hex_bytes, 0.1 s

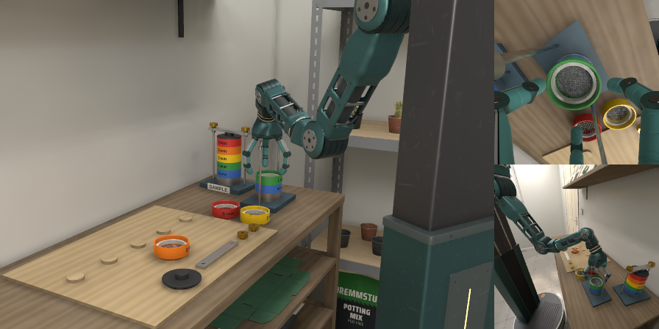R 62 391 1495, -1 100 0, 1 0 -100, 91, tips 0 -54 152, 47 27 152, -47 27 152. Base. Camera 509, 0 25 97, 100 -2 0

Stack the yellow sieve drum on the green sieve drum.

77F8D27CB800800800613800800800800800800800800800800800800
